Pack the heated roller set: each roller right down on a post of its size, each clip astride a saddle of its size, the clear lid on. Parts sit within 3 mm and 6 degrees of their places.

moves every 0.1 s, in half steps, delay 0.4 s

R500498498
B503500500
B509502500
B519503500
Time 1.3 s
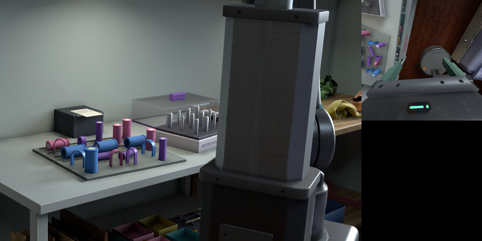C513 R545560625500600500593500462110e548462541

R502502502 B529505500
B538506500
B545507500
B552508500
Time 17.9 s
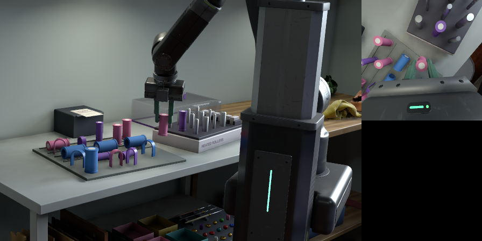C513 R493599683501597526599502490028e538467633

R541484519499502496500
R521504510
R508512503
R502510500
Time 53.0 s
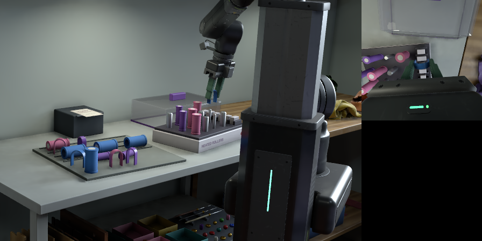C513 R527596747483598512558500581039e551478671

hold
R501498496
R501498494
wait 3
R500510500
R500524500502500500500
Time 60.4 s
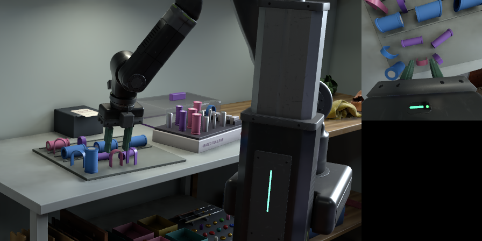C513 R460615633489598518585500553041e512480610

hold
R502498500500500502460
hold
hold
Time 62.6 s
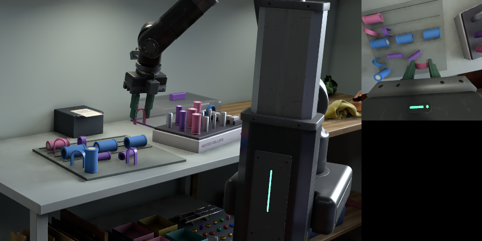C513 R475594663487598516580501560033e536467624

R551482596502492498500
R551484594502492498500
R549484593500492500500
R552484592500492500500
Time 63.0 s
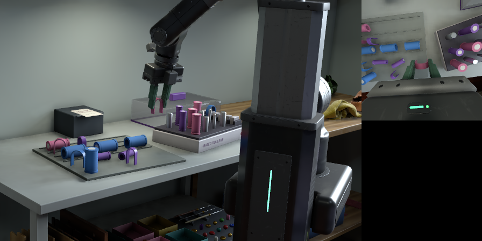C513 R486590683486598515575501566033e542466632

R551484594502490498500
R551484594502490498500
R550484591500492500500
R550484591500492500500
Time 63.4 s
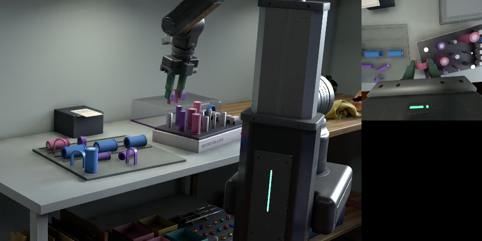C513 R497587704485598514571501571033e546466641

R551486594502492500500
R551492594502492500500
R550502591500492498500
R545524583500492498500
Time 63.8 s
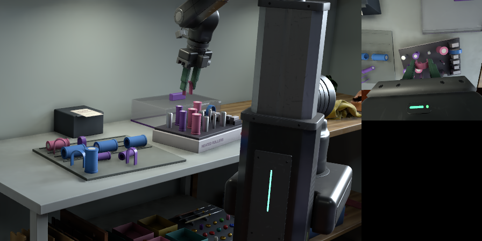C513 R508584725484598513566500575033e548469651

R537544569502494500500
R523548542502496500500
R512542516
R504530501
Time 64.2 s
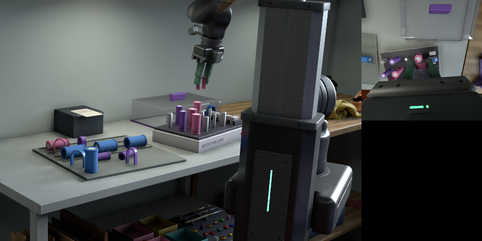C513 R519585745484598512561500580033e550475665

R501518496
R501508496
hold
hold
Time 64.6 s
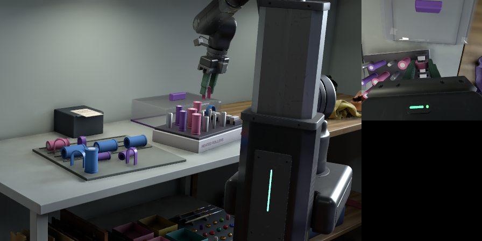C513 R522595751484598512559500581033e549480673

hold
hold
hold
R499498494
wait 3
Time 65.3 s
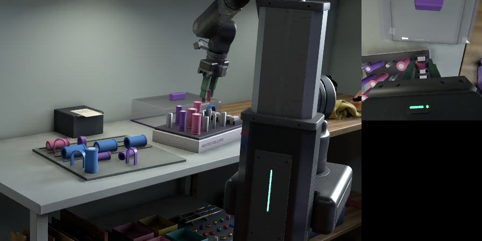C513 R522596751484598512559500581033e548480673

R502510498
R502524498500498502500
R500532498
R500532498
R500530498
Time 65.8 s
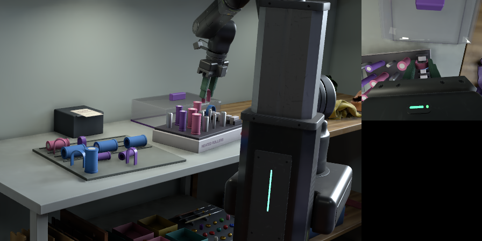C513 R521596751484598512559500581033e548480673

R502528498
R502524498
R502530498
R502534498
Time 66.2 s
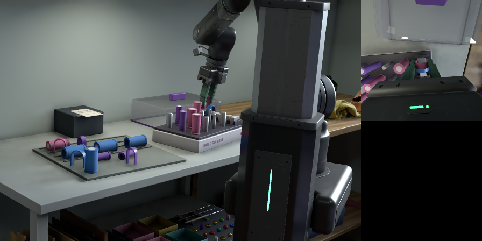C513 R521603751483598512558500581033e547484677

R503534496
R503524496
hold
hold
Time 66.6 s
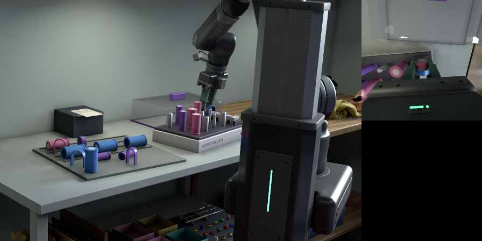C513 R521607751482598513558500581033e546485679

R503508496
R503500496500500500510
hold
hold
hold
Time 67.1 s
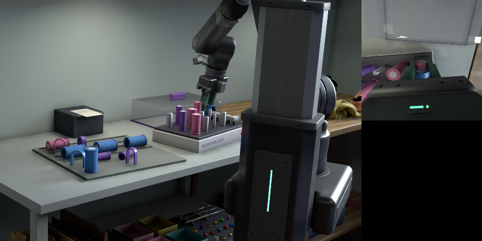C513 R521609751482598513558500581033e545486679

R502498498
hold
hold
hold
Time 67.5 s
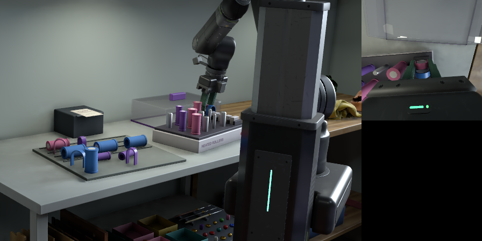C513 R522609751482598513558500581043e546486679

R500468498
R501438496500500500503
R496414487
R488410476
R468440446
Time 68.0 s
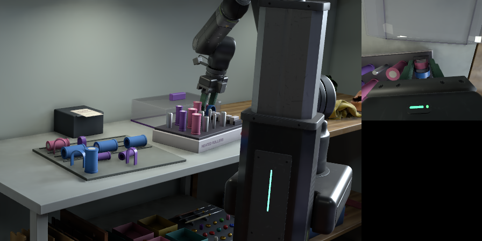C513 R522607751482598513558500581043e546485678

R453478417
R445500404
R445504402
R447506402
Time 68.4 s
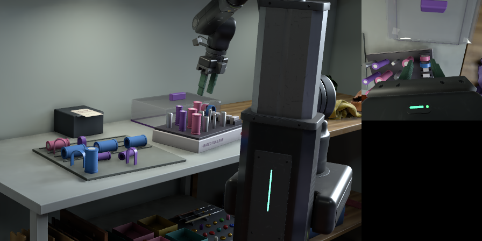C513 R518591745482598513559500581046e549476667

R447506402500502502500
R445506404
R445506404502500502500
R447508404
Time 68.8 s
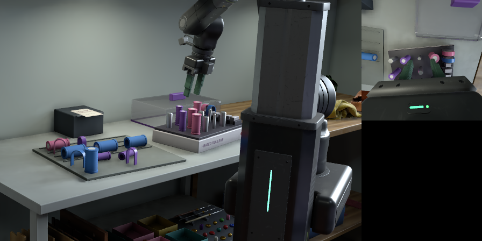C513 R506591723483598513559500581046e545471654

R447506404
R445506404
R445506404
R447506404500500502500
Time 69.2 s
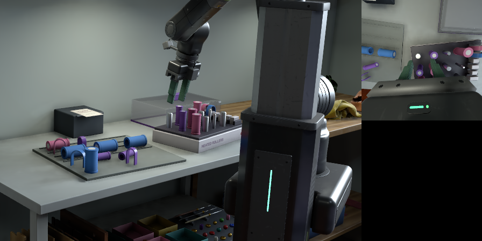C513 R494593702482597514559499581046e542468643

R447506406
R447506406
R445506406500500502500
R447506404
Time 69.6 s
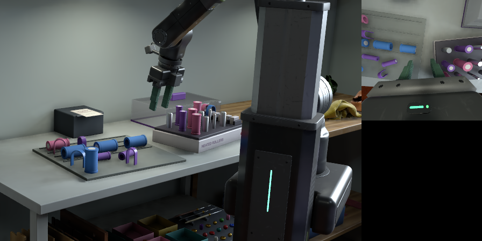C513 R481594681482597514559499581046e538467633

R447508404500498502500
R447508406
R445506406500500502500
R447506406
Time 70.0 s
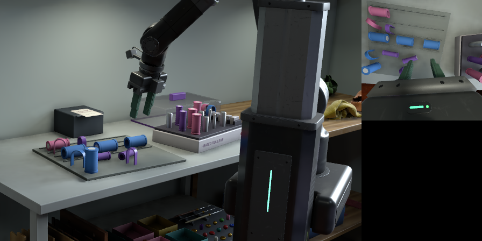C513 R469596660481597515559499580046e533468624

R447506406
R448508408500500502500
R450510413
R464516435
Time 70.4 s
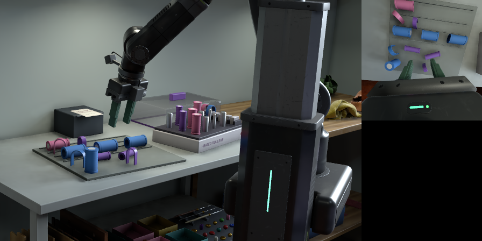C513 R457598639480597516559499581046e526471614

R480524464
R494524487
R500518498
R502510500
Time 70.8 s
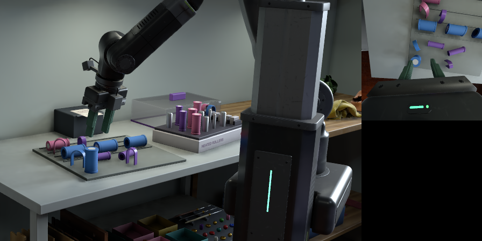C513 R446600620480597516559499581046e520475605

hold
hold
hold
hold
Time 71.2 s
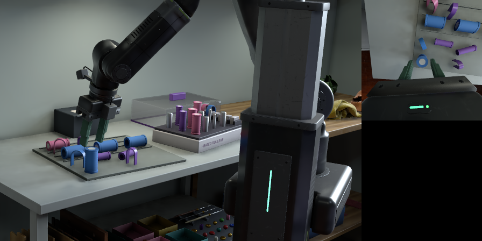C513 R445605618480597516559499581046e516478604

R504498503
R503498505
R503498505
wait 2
R502518500500500502500
R502538502
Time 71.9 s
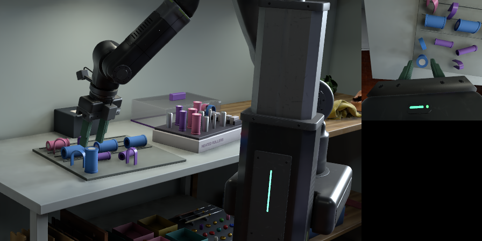C513 R445605619480597515559500581046e516477604

R502542502
R504534501
R504518501
R502504500
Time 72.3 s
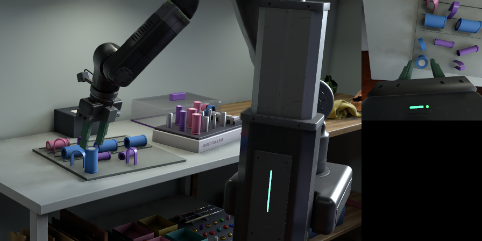C513 R445609619479597515559500581046e514479604

hold
R502498500500500500460
R502498500500500500460
R502500500500500500460
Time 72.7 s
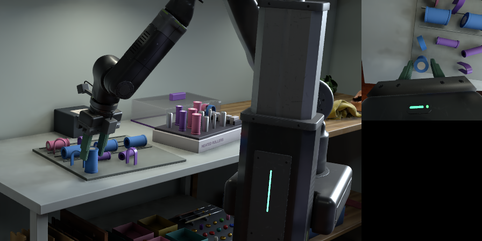C513 R445614619479597515559500581046e510482603

hold
R502498502
R502498502500500500490
R502498500500500502490
R502498500500500502490
hold
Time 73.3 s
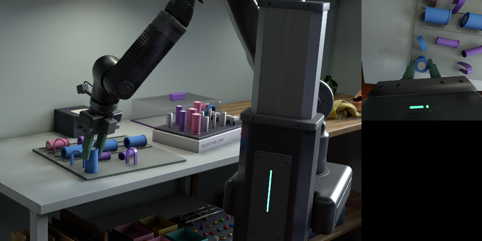C513 R445614619479597515559500581034e510482603

hold
hold
hold
R509472510500502500500
R518446523500504500500
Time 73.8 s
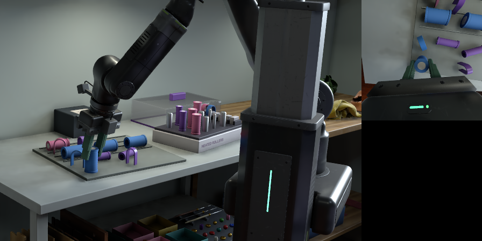C513 R445614619478596515559500581034e510482603

R537438547500510500500
R552444567500516500500
R560452581500518500500
R563462587500518498500
R564470590500520498500
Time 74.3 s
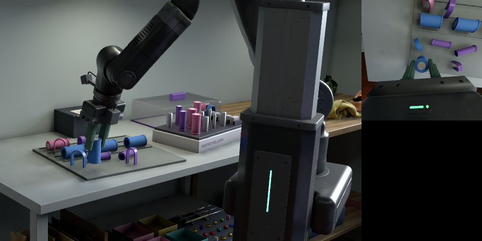C513 R449605624479596516562500578034e518476607

R564474590500520500500
R566476588502520500500
R566476590502520500500
R566476590500520500500
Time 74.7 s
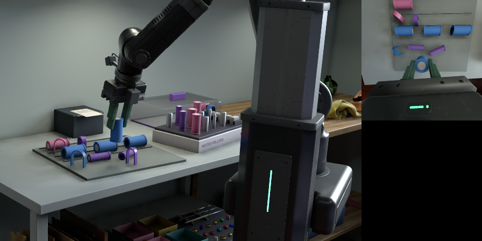C513 R462596643482597518573501569034e530469615

R566476590500520498500
R566476590502520498500
R564476590502520500500
R564476588500520500500
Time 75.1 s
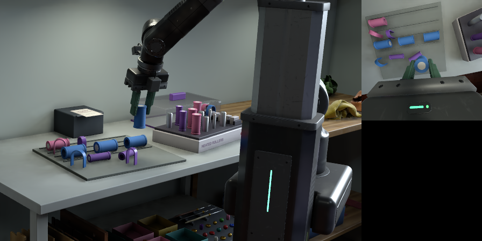C513 R476591663484597521582501557034e540465623

R564476590500520498500
R566476590502522498500
R566476590502522500500
R564476590502520500500
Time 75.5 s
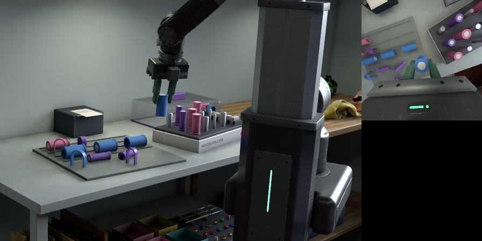C513 R490586682488597523590501544034e547463628

R564482590500520498500
R564492590500520498500
R561502585502518498500
R545518560502512500500
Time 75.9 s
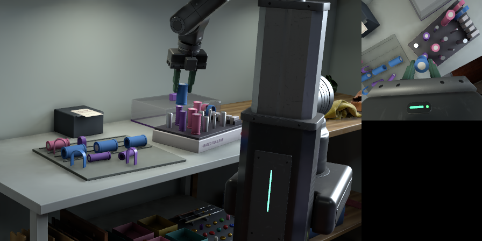C513 R505581702492597525596501529034e552463634

R525530533502508500500
R508528512
R502520502
hold
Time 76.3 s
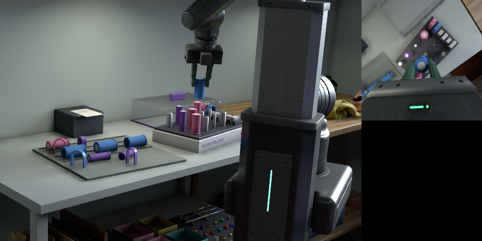C513 R517582719495597525599500517034e553465642

R502502498
hold
hold
hold
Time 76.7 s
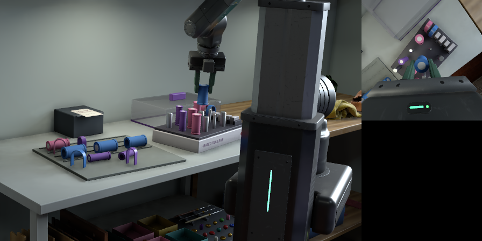C513 R518586721496596526599500515034e550466646

hold
R500498498
R498498498
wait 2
R502500498
hold
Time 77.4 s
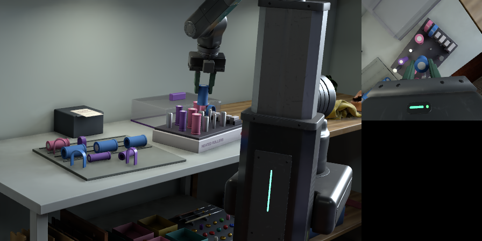C513 R518587720496596526599500515034e550466646

R502504498
R502516498
R502524498
R502524498
R502524498
R502528498
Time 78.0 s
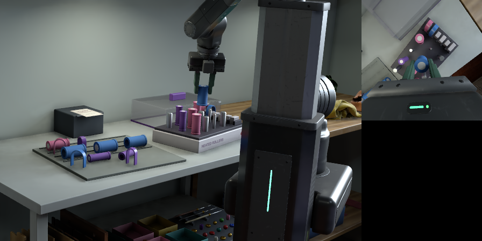C513 R518588720496596526599500515034e550467646

R502534498
R502540498
R502540498498500498500
R502534498
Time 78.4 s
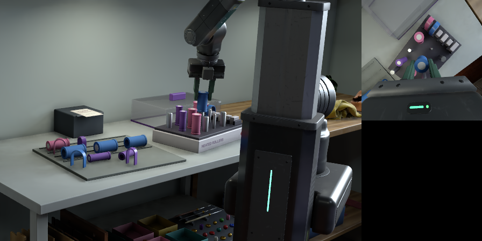C513 R518593720496596526599500515034e547469650

R502522498500500500510
R502508498
hold
hold
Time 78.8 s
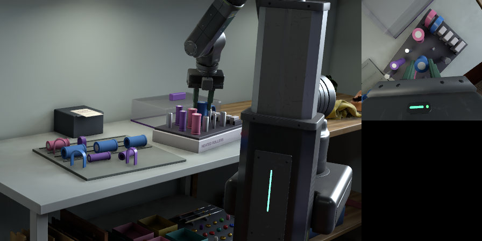C513 R518602720496597526599500515034e542472655

hold
hold
hold
hold
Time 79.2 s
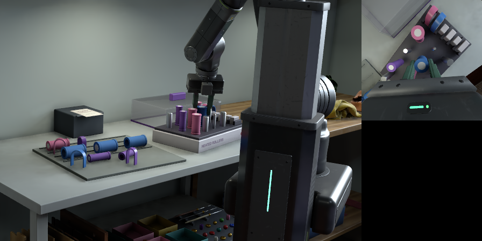C513 R518604720496597526599500515044e542473656

R502472498500502500500
R500446498500506500497
R496426487498514500500
R487424471496522499500
R471448444498524500500
R456482422498522500500
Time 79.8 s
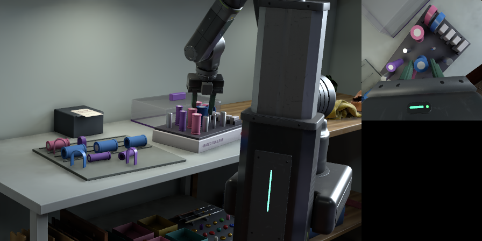C513 R518600720496597526599500514044e545470652

R450504413498518500500
R450514413498514500500
R450518413498514502500
R450520413498514502500
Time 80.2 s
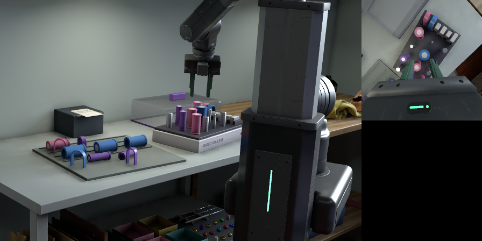C513 R513588711501597525600500498041e547466641

R449520415498512502500
R449522415498512502500
R450522413498512502500
R450520413498512502500
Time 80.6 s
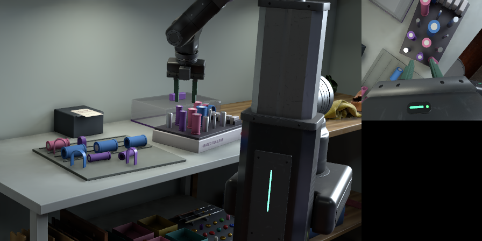C513 R501591692504597523599500486041e542466634

R450520413498514502500
R449522415498514502500
R449522415498512502500
R451522415498512502500
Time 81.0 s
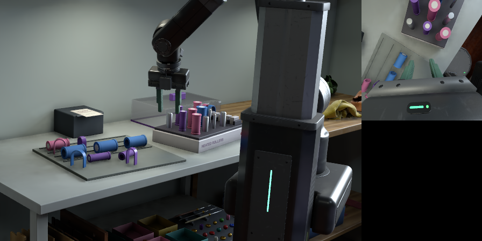C513 R490595673505597522597500477041e535468627

R453524419496512501500
R456526426498512502500
R470526448498508502500
R485524471498504500500
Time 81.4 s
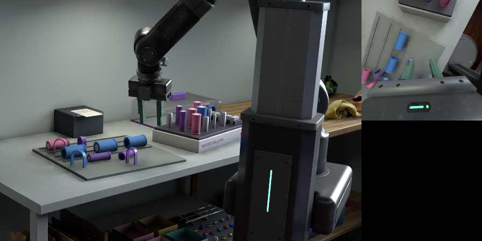C513 R479600654507597521595500467041e526471619

R494520489
R500518498
hold
hold
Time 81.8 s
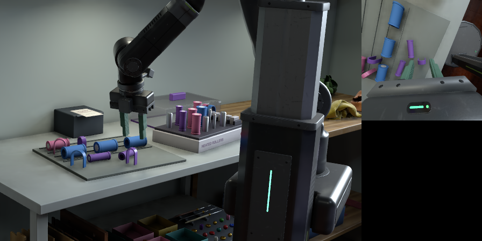C513 R470606640508598520592500461041e518476613

R502498500500500502500
hold
hold
hold
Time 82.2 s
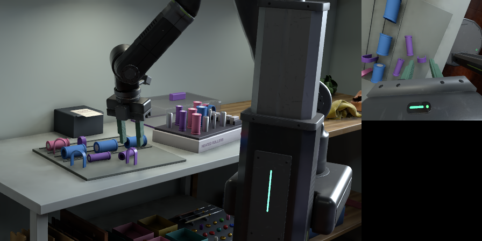C513 R470609639509598519592500460041e516477613

hold
hold
R502500502
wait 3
R504520501
R504540501
R504546503
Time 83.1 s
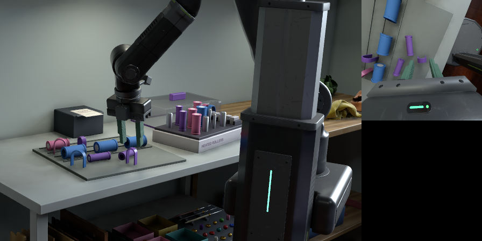C513 R470609639508598519592500460041e516477613

R502540502
R502522500
hold
hold
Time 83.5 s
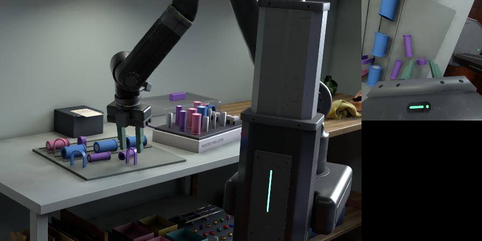C513 R470616639508598519592500460041e511480613

R502500500500500500460
hold
hold
hold
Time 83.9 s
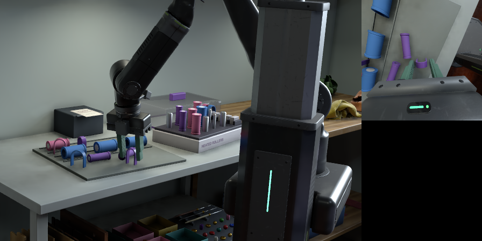C513 R470619639508598519592500460041e509482613

hold
hold
hold
hold
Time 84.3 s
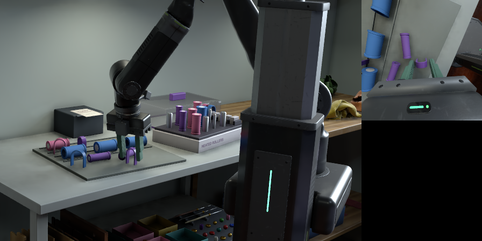C513 R470619639508598519592500460028e509482613

R509472510500498500500
R514446523500492500500
R529436545498484500500
R541438568500476500500
R549446581500472500500
R553454586500470500500
